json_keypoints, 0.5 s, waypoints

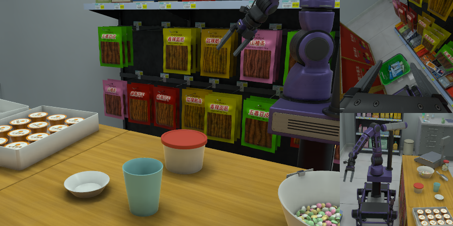R 379 -252 199, 65 -12 -75, -53 -78 -34, 80. Camera -136 1118 361, 48 -83 -29, -87 -50 0
{"arm": {"points": [301.0, -237.8, 288.9, 405.4, -213.3, 215.5, 352.2, -291.1, 182.0]}}

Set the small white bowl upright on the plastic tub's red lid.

{"arm": {"points": [295.0, -248.2, 299.0, 406.5, -211.1, 243.5, 355.6, -276.7, 187.6]}}
